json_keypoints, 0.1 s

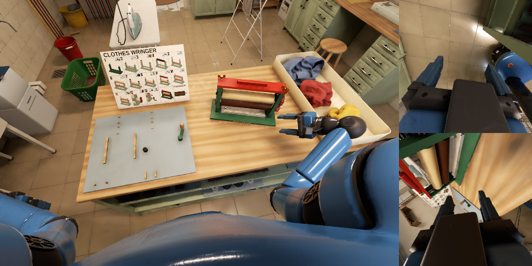R 446 -438 984, 60 49 -63, -65 -16 -75, 56. L 321 670 797, 0 0 -100, 0 -100 0, 94. Base. Head -10 58. Camera 98 -12 1572, 52 -9 -85, -17 -99 0
{"right": {"points": [373.4, -496.8, 1059.9, 470.0, -431.3, 1012.6, 421.0, -443.8, 956.1]}, "left": {"points": [321.1, 669.5, 917.1, 321.1, 612.5, 797.1, 321.0, 726.5, 797.1]}, "base": [0.0, 0.0, 0.000], "head": [-0.173, 1.011]}

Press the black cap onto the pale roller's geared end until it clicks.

{"right": {"points": [368.7, -449.3, 1058.7, 459.2, -374.7, 1013.3, 416.4, -396.9, 954.8]}, "left": {"points": [321.2, 669.5, 917.1, 321.1, 612.5, 797.1, 321.1, 726.5, 797.1]}, "base": [0.0, 0.1, 0.000], "head": [-0.174, 1.011]}
